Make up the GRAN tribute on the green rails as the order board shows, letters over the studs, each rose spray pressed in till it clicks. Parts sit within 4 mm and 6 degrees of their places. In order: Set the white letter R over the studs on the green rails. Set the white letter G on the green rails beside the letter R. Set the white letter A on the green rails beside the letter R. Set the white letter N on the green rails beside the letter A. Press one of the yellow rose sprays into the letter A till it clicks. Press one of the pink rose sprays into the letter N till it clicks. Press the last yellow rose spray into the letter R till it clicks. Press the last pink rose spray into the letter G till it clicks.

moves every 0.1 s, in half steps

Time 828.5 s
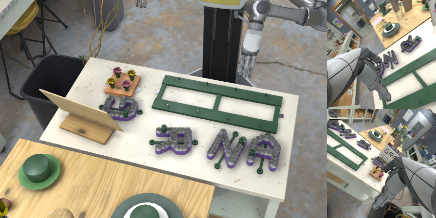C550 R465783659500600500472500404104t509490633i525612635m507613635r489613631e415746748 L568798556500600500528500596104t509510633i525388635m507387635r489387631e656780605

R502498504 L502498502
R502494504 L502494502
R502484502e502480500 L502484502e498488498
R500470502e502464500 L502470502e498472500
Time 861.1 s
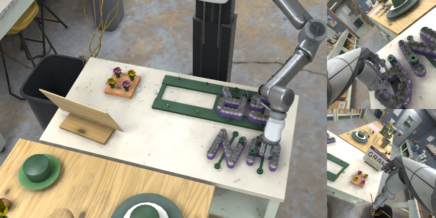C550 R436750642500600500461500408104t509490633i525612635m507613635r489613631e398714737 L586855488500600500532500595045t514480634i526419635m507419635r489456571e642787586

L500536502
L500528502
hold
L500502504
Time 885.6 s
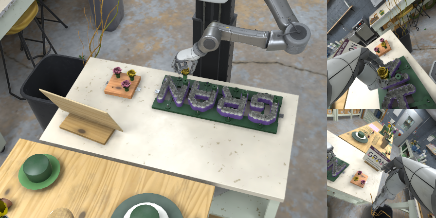C550 R436750642500600500461500408104t509490633i525612635m507613635r489613631e397714737 L510827578499600499598501481036t514476634i526424636m507424635r489453560e623778572

L634502485502514498500t502475493m499510497
L618504485502512498500t502475493
L600510488502510498500t502475493
L572516492500508498500t502475493
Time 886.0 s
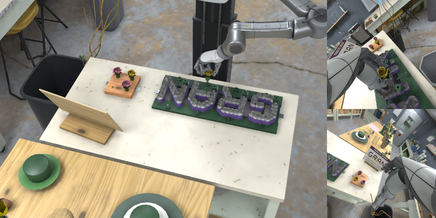C550 R436750642500600500461500408104t509490633i525612635m507613635r489613631e397714737 L535828575499600500596501473035t514476634i526424636m506424635r489453560e644766580

L546520495500506498500t502475493
L522514497t502475493
Lt502475493
Lt502475493
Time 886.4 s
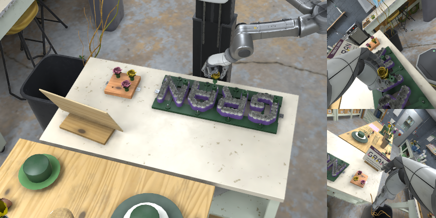C550 R436750642500600500461500408104t509490633i525612635m507613635r489613631e398714737 L541831574500600500595500470035t514476634i526424636m506424635r489453560e648764583

Lt502475493
Lt502475493
Lt502475493
L500498504t502475493
Lt502475493
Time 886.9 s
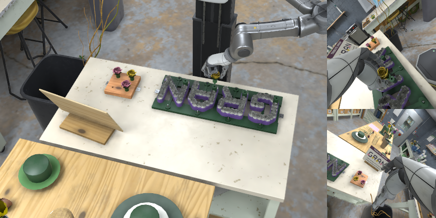C550 R436750642500600500461500408104t509490633i525612635m507613635r489613631e398714737 L540831574500600500595500470035t514476634i526424636m506424635r489453560e648764583

Lt502475493
Lt502475493
Lt502475493
Lt502475493
L500504502t502475493
L500512502t502475493
L500516502t502475493
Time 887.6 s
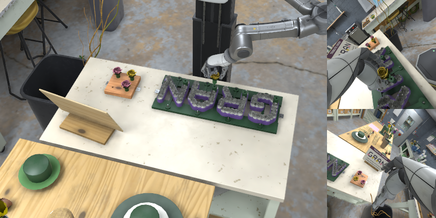C550 R436750642500600500461500408104t509490633i525612635m507613635r489613631e398714737 L540833575500600500595500470035t514476634i526424636m506424635r489453560e648765583

L502518502t502475493
L502518502t501475493
L502518502t501475493
L500512502t501475493
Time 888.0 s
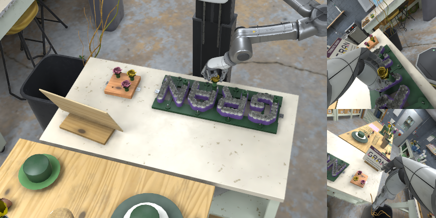C550 R436750642500600500461500408104t509490633i525612635m507613635r489613631e398714737 L540837575500600500595500470035t514476634i526424636m506424635r489453560e647767583

Lt501475493
Lt501475493
L502498502t501475493
Lt501475493
L502502502t502470491i498517496m500513496
L500510502t502469490i498517495
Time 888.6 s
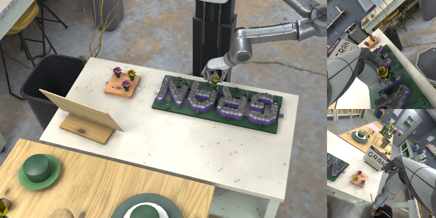C550 R436750642500600500461500408104t509490633i525612635m507613635r489613631e398714737 L540838574500600500595500470035t514476634i526424636m507425635r489453560e647768583

L500516502t502469490
L502518502t502469489i498518495
L502518504t502469490i498517496
Lt502469490
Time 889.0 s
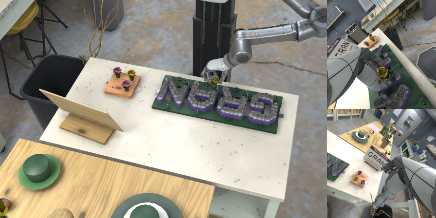C550 R436750642500600500461500408104t509490633i525612635m507613635r489613631e398714737 L540839574500600499595500470035t514476634i526425635m507425635r489453560e647769583

Lt503469490m499514495
Lt503468490
L504514504502500500500t503468490
Lt503468491
